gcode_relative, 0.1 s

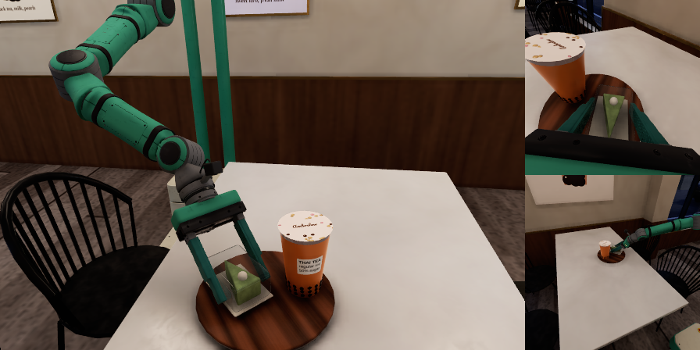R 796 453 797, 53 55 -64, 72 -70 0, 80. Camera 1274 594 1249, -88 -18 -43, -18 98 -3

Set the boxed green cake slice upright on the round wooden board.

G91 G1 X-0.4 Y0.2 Z-3.9 A0.0 B0.0 C0.0 S99.8
